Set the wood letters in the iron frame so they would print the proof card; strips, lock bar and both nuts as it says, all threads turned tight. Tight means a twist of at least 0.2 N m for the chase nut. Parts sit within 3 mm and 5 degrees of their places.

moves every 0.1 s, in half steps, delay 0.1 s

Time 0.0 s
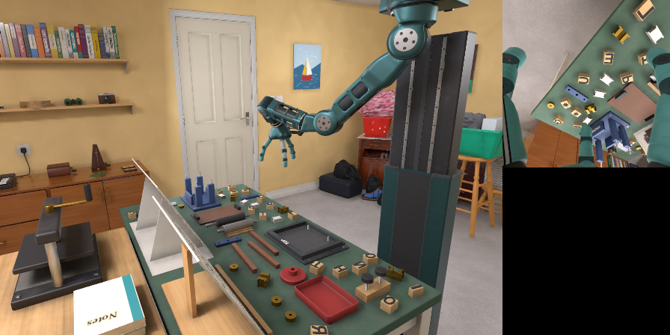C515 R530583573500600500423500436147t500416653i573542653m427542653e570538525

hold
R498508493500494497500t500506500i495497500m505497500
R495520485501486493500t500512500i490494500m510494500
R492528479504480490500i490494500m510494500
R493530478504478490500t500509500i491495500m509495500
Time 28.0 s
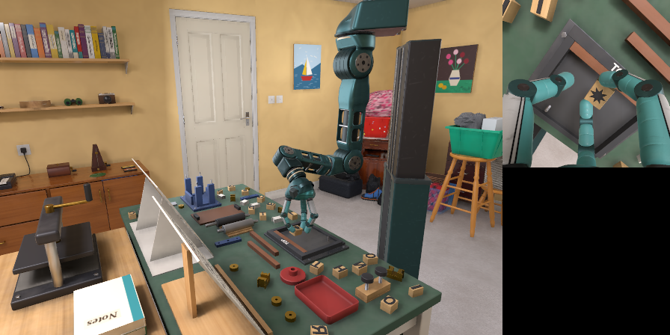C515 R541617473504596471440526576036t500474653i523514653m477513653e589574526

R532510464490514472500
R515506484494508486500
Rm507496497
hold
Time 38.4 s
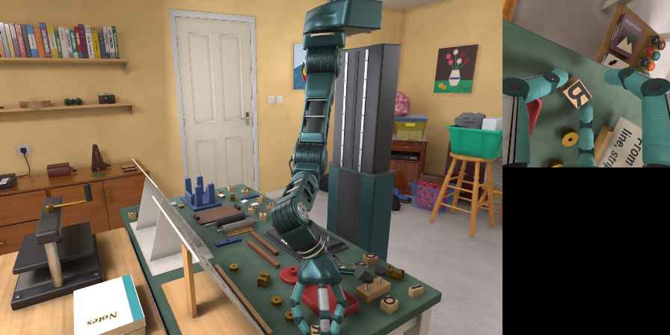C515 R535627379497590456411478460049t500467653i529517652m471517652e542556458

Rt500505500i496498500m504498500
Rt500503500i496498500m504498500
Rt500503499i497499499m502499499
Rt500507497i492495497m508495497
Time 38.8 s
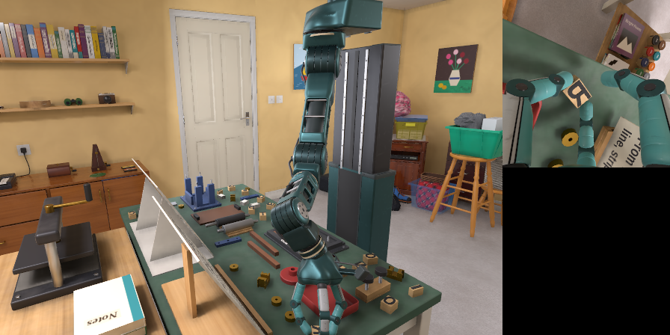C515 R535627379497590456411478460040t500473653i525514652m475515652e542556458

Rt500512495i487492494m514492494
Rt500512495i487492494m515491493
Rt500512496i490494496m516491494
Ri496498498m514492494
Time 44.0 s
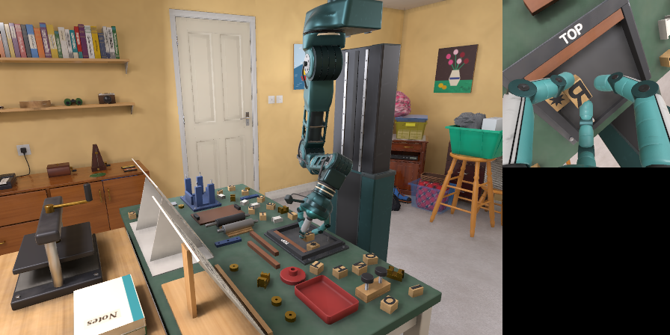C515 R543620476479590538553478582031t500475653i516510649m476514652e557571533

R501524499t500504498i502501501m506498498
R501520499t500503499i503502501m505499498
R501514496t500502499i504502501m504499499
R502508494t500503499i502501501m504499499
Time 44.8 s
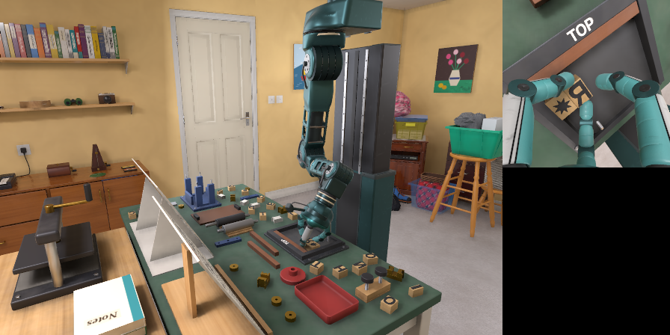C515 R544626475478590538553478582033t500474653i519511651m476514652e557571532

Rt500504499i502501501m505498499
Rt500503499i503502501m504499499
Rt500502499m503499499
Rt500501500i499500500m501500500
Rt500499500i498499499m500500499
Rt500499500i499499499m499501500
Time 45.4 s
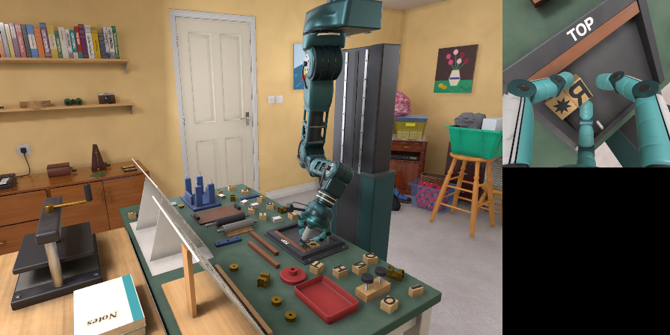C515 R544626474479590538553478582034t500473653i518511651m475514652e557571532

Rt500498500i501500500m499501500
Rt500498500i502501500m498501500
R500500500501500501500t500495500i506503501m496502500
Ri507504501
Ri507504501m498501500
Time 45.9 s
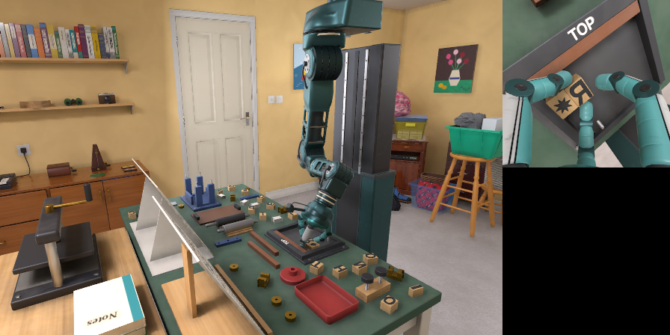C515 R544626474478590538553478582039t500470653i520511651m473515652e557571532

Ri505503501m501500500
Ri503502501
hold
hold
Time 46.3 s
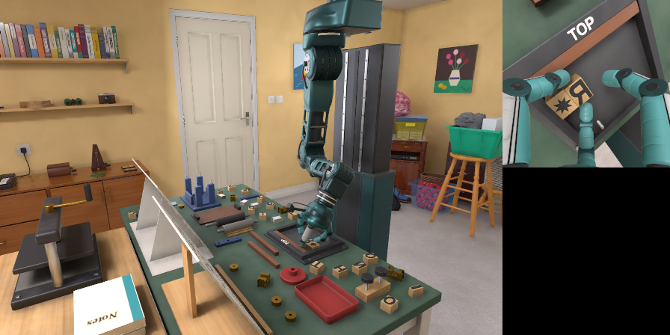C515 R544626474478590539553478582046t500468653i527516652m472516652e557571532

R500478500t500499499
R503456497t500497499i503501500m498501500
R514454481501502501500
R530468460503504503500t500499500
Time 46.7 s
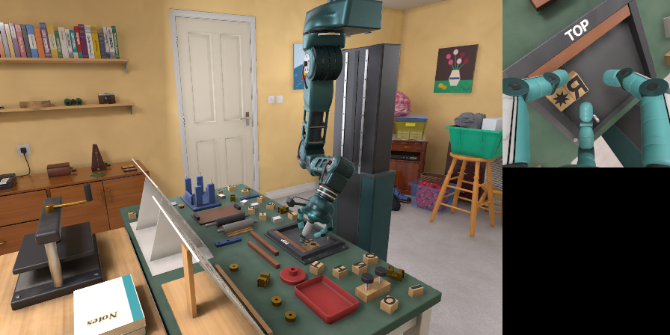C515 R545619473478590539554478581050t500466652i529517652m471517652e556572529

R550482435503504503500
R566490417501506501500
R577494408501506501500
R580496407501506501500
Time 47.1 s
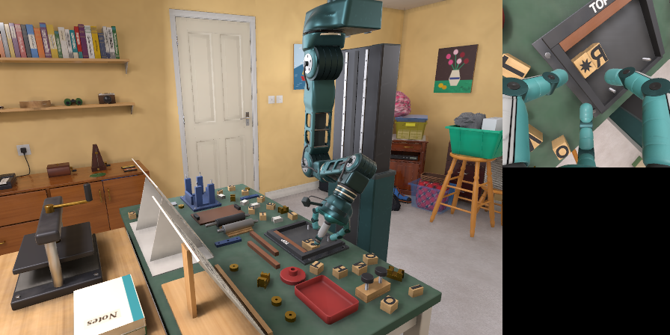C515 R556616459478589540557478579051t500466652i530517652m471517652e558574515

R578492412499508501500
R577486413499508501500
R579476415500506503500
R582472417499506504500
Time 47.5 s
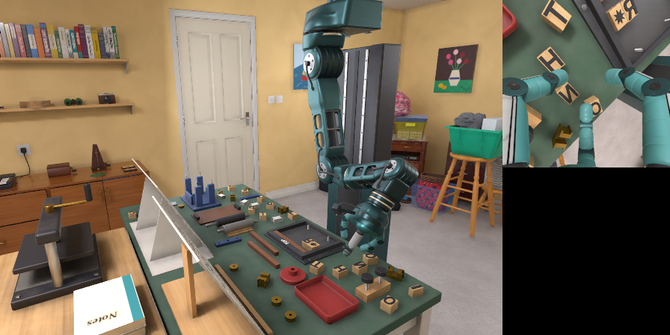C515 R572614440478588542561479576051t500466652i530517652m471517652e567573492

R583476419497506503500
R585488423497508500500
R582512429498508496500
R578532436498506493500
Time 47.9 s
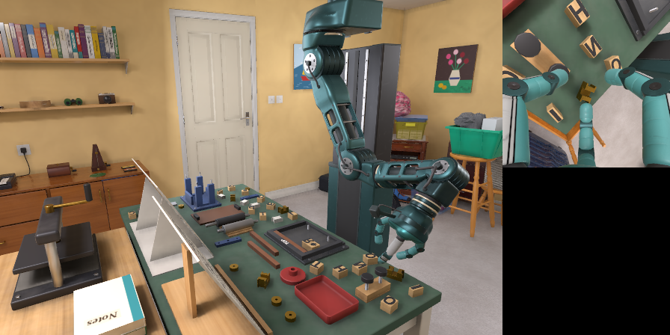C515 R592611422479588543566480573051t500466652i530517652m471517652e583561467

R562540451498504490500
R546536466495504490500
R523524483
hold
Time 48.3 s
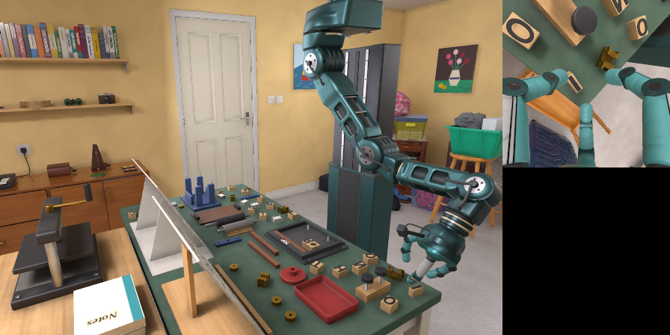C515 R602618414484589542566478571051t500466652i530517652m470517652e590552458

hold
R499500501
R499502501
R500516506
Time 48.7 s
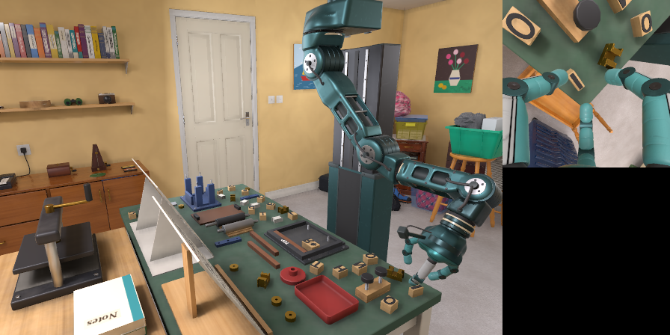C515 R602618414485590541566478572051t500466652i530517652m470517652e590552458

R499532510501502499500
R498536511
R496532510
R498524509
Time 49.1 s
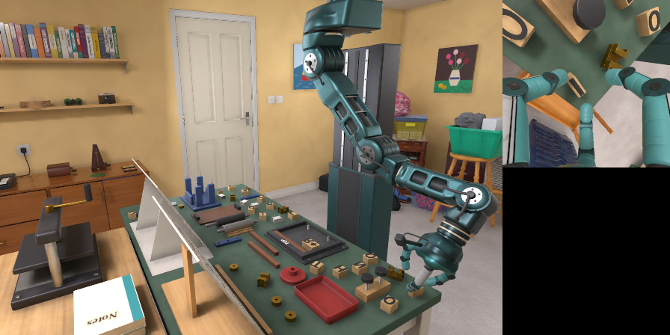C515 R602625416486589542567477571051t500466652i530517652m470517652e589553459

R498518506
R500510503
hold
hold
